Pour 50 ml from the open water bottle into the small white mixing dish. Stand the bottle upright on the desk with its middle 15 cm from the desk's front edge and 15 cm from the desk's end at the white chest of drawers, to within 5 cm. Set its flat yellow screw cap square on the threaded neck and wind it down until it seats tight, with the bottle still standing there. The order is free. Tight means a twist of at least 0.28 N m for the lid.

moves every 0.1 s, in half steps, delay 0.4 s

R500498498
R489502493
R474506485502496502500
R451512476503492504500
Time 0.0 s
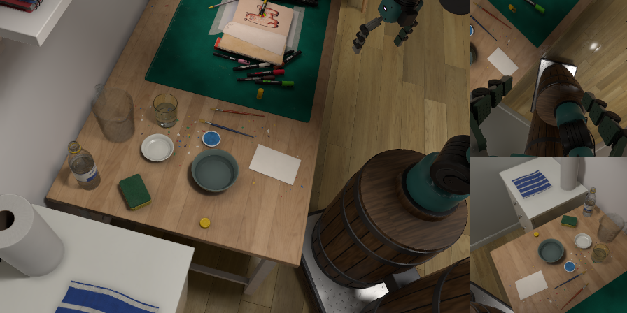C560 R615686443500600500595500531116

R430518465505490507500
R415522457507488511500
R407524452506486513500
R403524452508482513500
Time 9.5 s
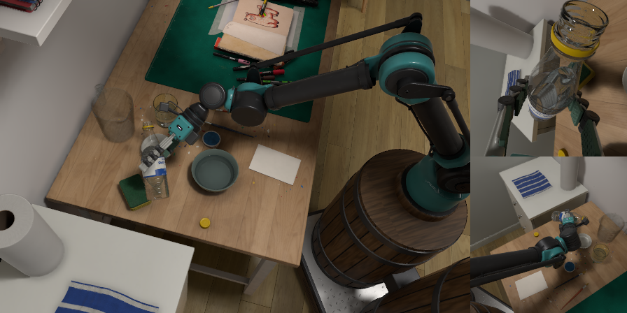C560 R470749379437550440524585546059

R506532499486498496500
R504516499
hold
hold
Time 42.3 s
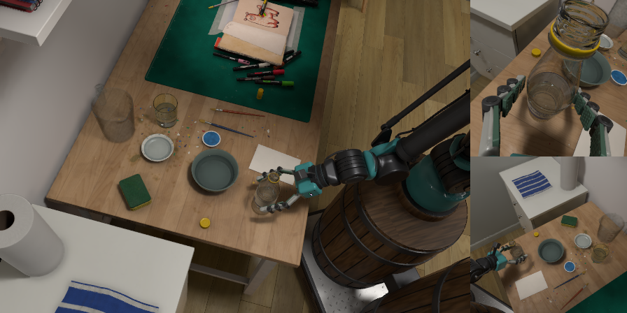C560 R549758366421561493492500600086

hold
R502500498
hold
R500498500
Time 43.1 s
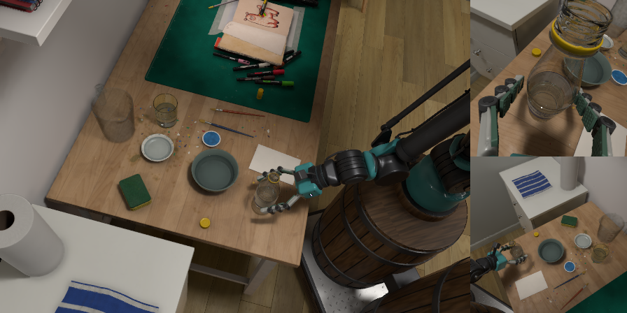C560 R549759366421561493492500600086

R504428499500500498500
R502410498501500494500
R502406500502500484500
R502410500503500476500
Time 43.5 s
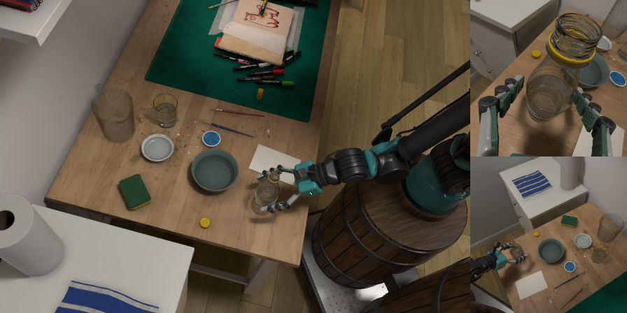C560 R549756366422562493492500600086

R500416498503494474500
R497424496505484474500
R487434492505478476500
R475444489505474478500
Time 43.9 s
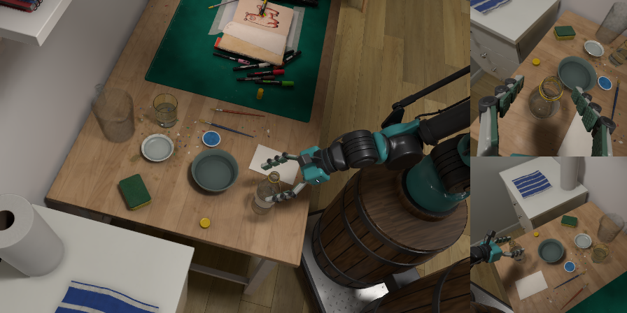C560 R549737366428569494492500600086

R464456485505470478500
R454468480507470479466
R448482478508472481500
R446492477508472481500
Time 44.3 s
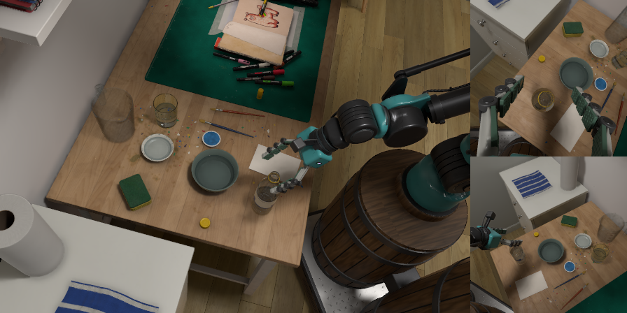C560 R548722365444582489480500598086

R446498477510472481500
R446502477512470481500
R446508477512470481500
R446512479512472483500
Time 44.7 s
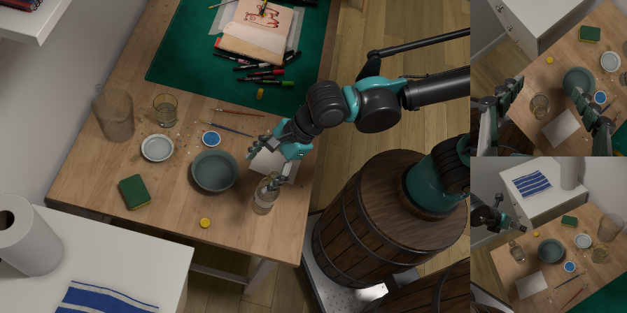C560 R537716361462591483458500591086

R450518480514472484500
R454522480516472484500
R458532483516472486500
R464540485518472488500
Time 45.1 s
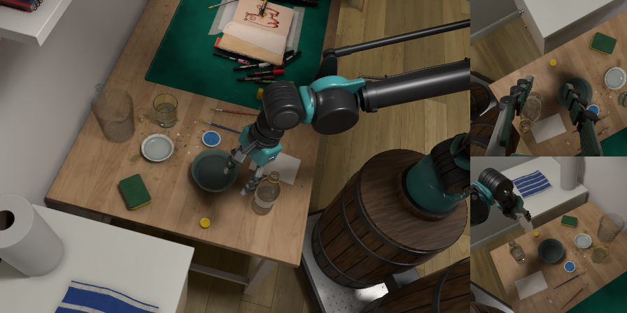C560 R525718356480597484439500579052

R471550488515470490500
R479558491511468493500
R487566494506466497500
R493572495504466499500
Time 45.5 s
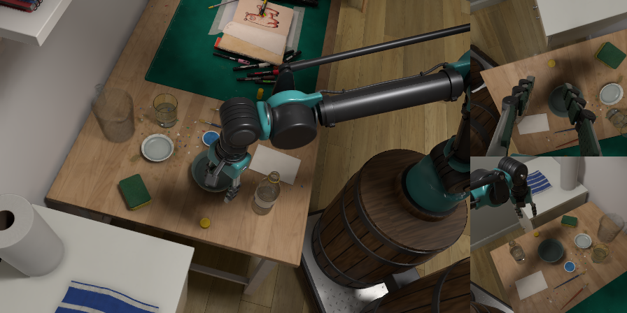C560 R514724353494600493423500564052

R498574498500464500500
R502574498500464500500
R502572500500466500500
R502568500500466500500
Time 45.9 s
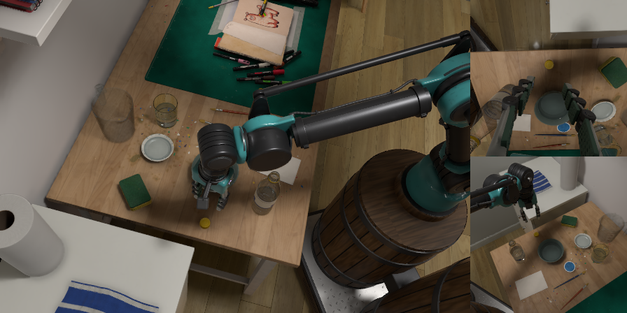C560 R510738351500600500410500543052

R502556500500472500500
R502540498500480500500
R502520498500488500500
R502504500
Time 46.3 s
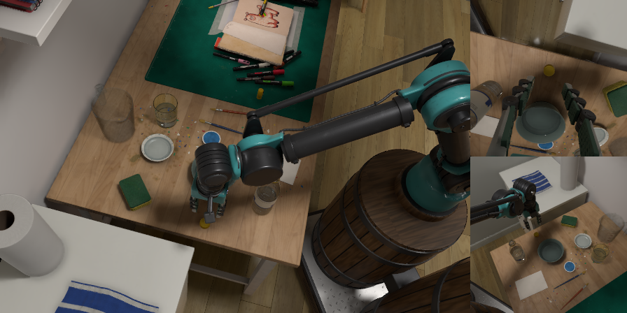C560 R509756351500600500402500517052

hold
hold
R500514498500500500494
R500534498
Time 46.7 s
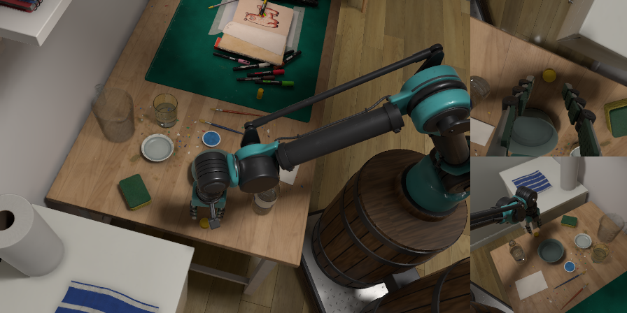C560 R509764351500600500400500504052

R500544498
R502544498
R502536500
R502524500
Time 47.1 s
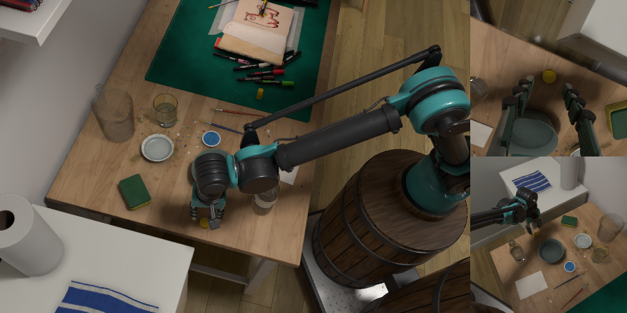C560 R509766351500600500400500504052

R502512500
hold
hold
R502496500500500500460
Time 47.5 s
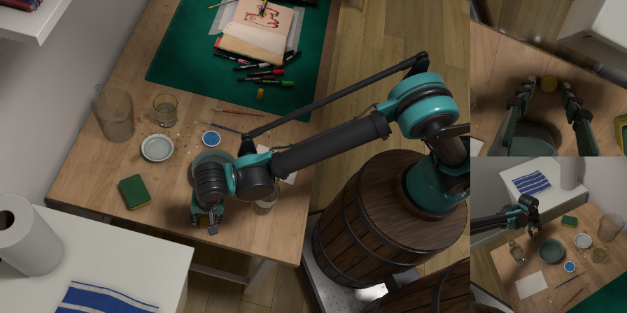C560 R509776351500600500400500504046

R502496500500500500460
R502496500500500500460
hold
R500498498500500502463
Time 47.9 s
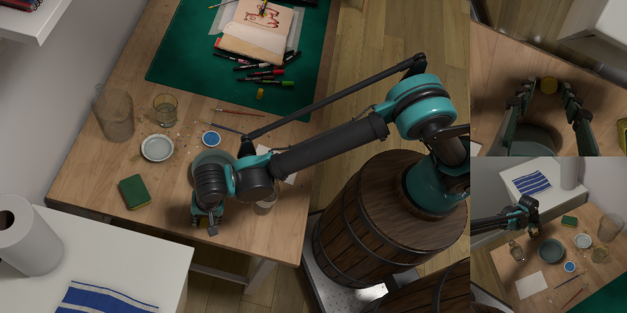C560 R509777351500600500400500504046

hold
R502498500
hold
hold
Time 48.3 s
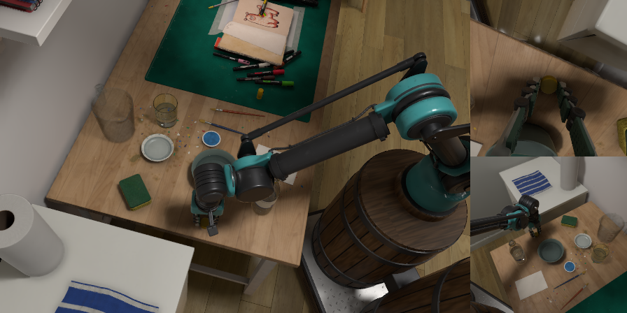C560 R509777351500600500400500504031

hold
hold
R502478500500496500500
R502456500500490500500
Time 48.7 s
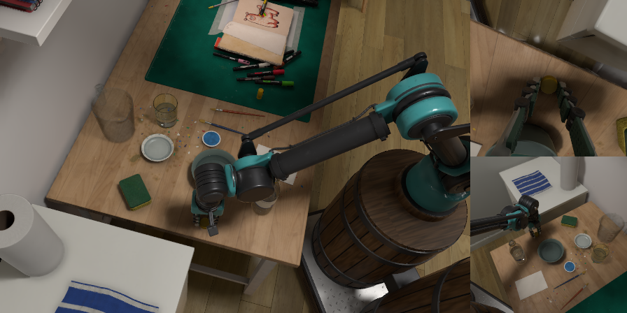C560 R509777351500600500400500504030

R502436498500480500500
R502420498500470500500
R502410500500466500500
R502406500500464500500
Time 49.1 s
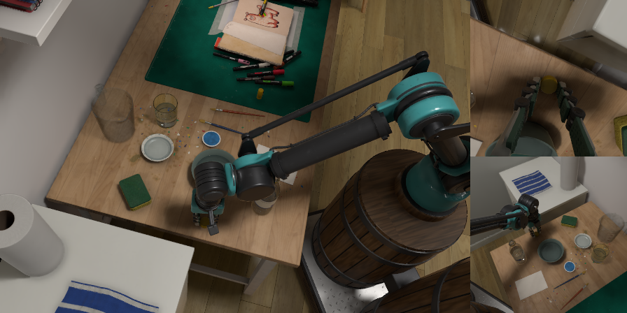C560 R509774351500600500400500502030

R502406500500462502500
R502406498500462502500
R504406500502464502500
R506406501501464504500
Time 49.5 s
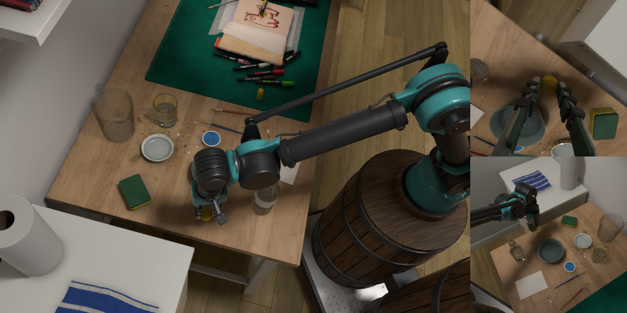C560 R509756351501600500402501479030

R512408503501462506500
R521412507503462508500
R537422513505464511500
R552432519505464511500
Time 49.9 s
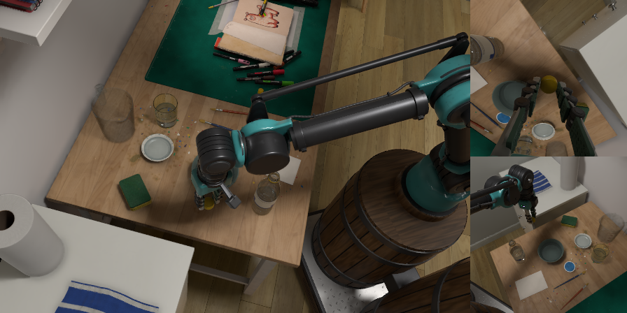C560 R509736351500600500412500453030

R568452524505464511500
R577474528507466509500
R583492530507466509500
R583504530507464507500
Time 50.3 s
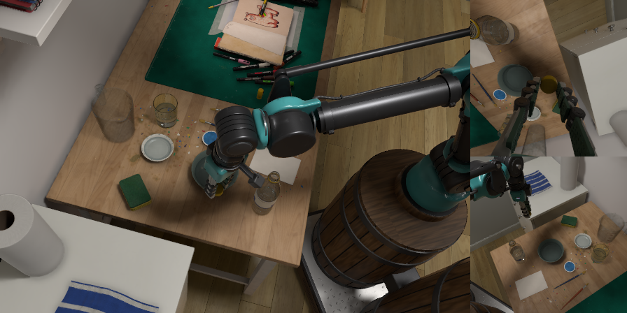C560 R515718353493600502429496430030

R585510531507464505500
R583512528508466503500
R573514525506472501500
R558516519506480501500
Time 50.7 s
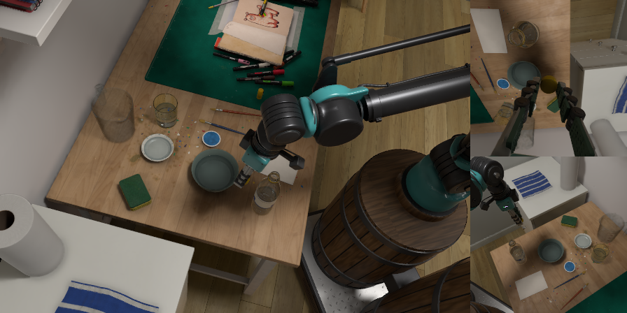C560 R532714359485599504450496413030

R541518513504490499500
R525518507
R512510503
hold
